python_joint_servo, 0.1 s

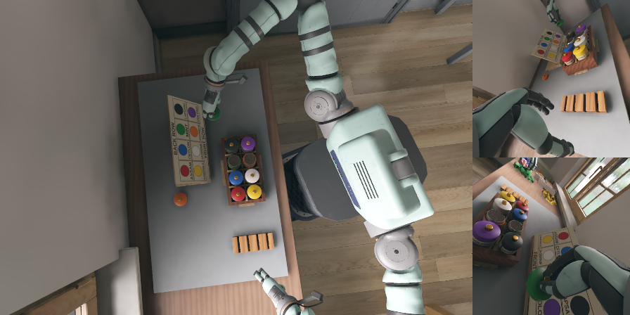R joints 57 126 -48 121 150 -48 -24, 434 -370 170, 0 -1 -100, 75 66 0, 6, tips 13 31 104, 18 50 105, 3 49 105. L joints 86 92 -59 124 125 -63 9, 469 201 165, 0 1 -100, -50 87 0, 59, tips 13 -3 105, 18 -75 105, 3 -75 105. Torso joints 141. Base. Camera 469 -70 1105, -5 -13 -99, -93 38 0
right.servo_j([0.990, 2.199, -0.841, 2.108, 2.618, -0.835, -0.422])
right.gripper.move(0.006)
right.move_thumb(0.013, 0.031, 0.104)
right.move_index(0.018, 0.050, 0.105)
right.move_middle(0.003, 0.049, 0.105)
left.servo_j([1.508, 1.608, -1.031, 2.158, 2.183, -1.097, 0.154])
left.gripper.move(0.059)
left.move_thumb(0.013, -0.003, 0.105)
left.move_index(0.018, -0.075, 0.105)
left.move_middle(0.003, -0.075, 0.105)
torso.move(0.141)
base.move(0.000, 0.000, 0.000)

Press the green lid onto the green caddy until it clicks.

right.servo_j([0.986, 2.079, -0.681, 2.179, 2.543, -0.922, -0.287])
right.gripper.move(0.000)
right.move_thumb(0.013, 0.041, 0.101)
right.move_index(0.018, 0.043, 0.102)
right.move_middle(0.004, 0.046, 0.104)
left.move_thumb(0.013, -0.003, 0.104)
